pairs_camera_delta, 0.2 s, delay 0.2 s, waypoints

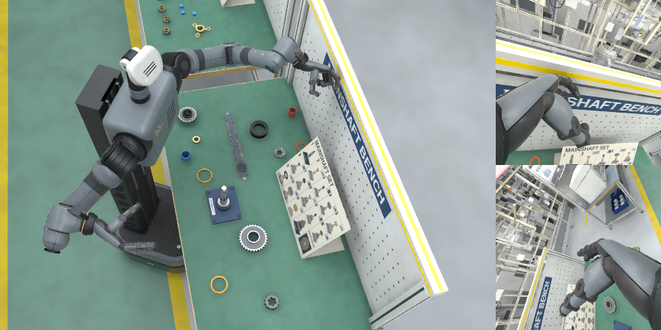R -294 173 1351, 90 -34 29, 37 93 -5, 96, tips 17 -13 122, 29 106 123, 6 107 125, -18 107 121. L 288 -267 1751, 27 95 17, -92 31 -25, 35, tips 17 -10 115, 27 -79 116, 6 -44 75, -13 -40 67. Base. Camera 1922, 6 -48 -87

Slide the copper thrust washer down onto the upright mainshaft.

R: position x=+7 y=-3 z=+1 rotation rx=-0.1 ry=-0.2 rz=+0.1 thumb thumb_x=+0 thumb_y=+0 thumb_z=+0 | L: position x=+4 y=+22 z=+102 rotation rx=+6.0 ry=-10.8 rz=-6.1 grip=+3 thumb thumb_x=+0 thumb_y=+1 thumb_z=+0 index index_x=+0 index_y=-4 index_z=+0 middle middle_x=+0 middle_y=+1 middle_z=+0 ring ring_x=+0 ring_y=+0 ring_z=+0 | base forward=+0 left=+0 turn_left=+0.0
